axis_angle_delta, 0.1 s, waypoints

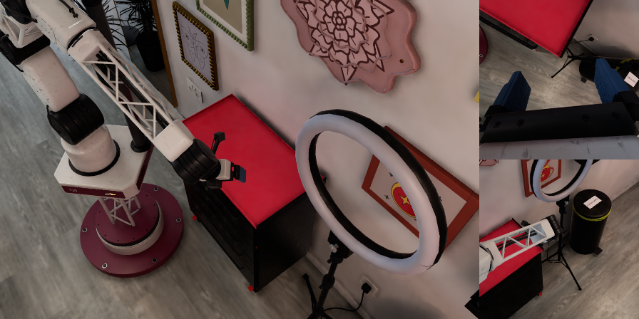R 294 628 1033, -37 37 -85, 7 93 37, 94. Camera 1016 800 2095, -59 -11 -80, -14 99 -3

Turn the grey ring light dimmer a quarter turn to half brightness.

position: 5.7 5.2 -2.2; rotation: 0.74 0.68 -0.01 13.9
